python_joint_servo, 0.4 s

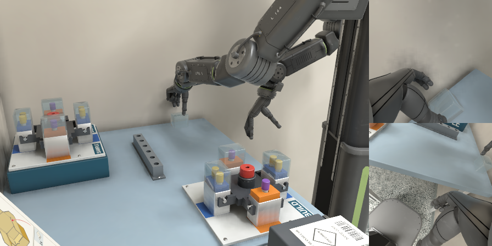R joints -51 12 -14 120 3 -51 22, 119 -129 837, -39 22 -90, 92 1 -39, 81, tips 13 -10 103, 18 89 104, 3 90 105, -11 90 102, -24 88 86. L joints 30 -9 -68 60 31 -38 -8, 409 -220 889, 4 -11 -99, -39 91 -12, 61, tips 13 -3 105, 20 -76 105, 6 -76 105, -8 -34 55, -18 -33 50. Torso joints 918. Base. Camera 383 956 1287, 1 -93 -36, -100 -1 0
right.servo_j([-0.895, 0.208, -0.238, 2.094, 0.053, -0.890, 0.379])
right.gripper.move(0.081)
right.move_thumb(0.013, -0.010, 0.103)
right.move_index(0.018, 0.089, 0.104)
right.move_middle(0.003, 0.090, 0.105)
right.move_ring(-0.011, 0.090, 0.102)
right.move_little(-0.024, 0.088, 0.086)
left.servo_j([0.527, -0.150, -1.187, 1.053, 0.544, -0.657, -0.147])
left.gripper.move(0.061)
left.move_thumb(0.013, -0.003, 0.105)
left.move_index(0.020, -0.076, 0.105)
left.move_middle(0.006, -0.076, 0.105)
left.move_ring(-0.008, -0.034, 0.055)
left.move_little(-0.018, -0.033, 0.050)
torso.move(0.918)
base.move(0.000, 0.000, 0.000)

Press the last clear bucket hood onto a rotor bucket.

left.servo_j([0.563, -0.137, -1.254, 1.037, 0.581, -0.610, -0.114])
left.gripper.move(0.052)
left.move_thumb(0.013, -0.008, 0.105)
left.move_index(0.020, -0.072, 0.105)
left.move_middle(0.006, -0.071, 0.105)
left.move_ring(-0.008, -0.034, 0.056)
